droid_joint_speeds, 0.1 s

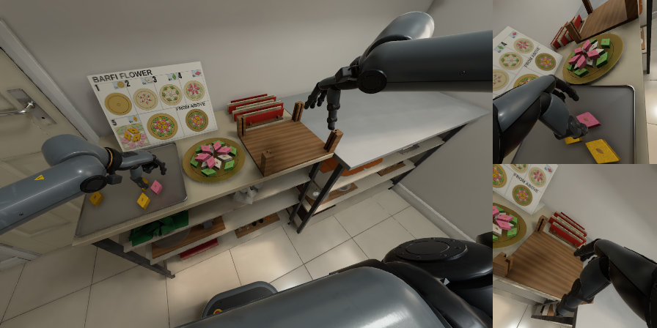R joints 24 134 -18 131 107 -41 39, 497 -346 230, 0 0 -100, 100 0 0, 96, tips 17 -13 122, 29 106 123, 6 107 125, -18 107 121. L joints 38 84 -45 129 71 -49 19, 528 199 57, 0 1 -100, -78 63 0, 32, tips 17 -13 124, 27 -79 125, 6 -44 74, -13 -40 67. Torso joints 585. Camera 125 -19 498, 65 -17 -74, -25 -97 0

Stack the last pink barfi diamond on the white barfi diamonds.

[0.02, 0.02, -0.01, 0.02, 0.01, 0.01, 0.01, 0.00, 0.000, 0.000, 0.000, 0.000, 0.000, 0.000, 0.000, 0.000, 0.000, 0.000, 0.000, 0.000, -0.08, 0.04, -0.02, 0.01, -0.04, 0.09, -0.02, 0.66, 0.000, 0.000, 0.000, 0.000, 0.000, 0.000, 0.000, 0.000, 0.000, 0.000, 0.000, 0.000, 0.000]
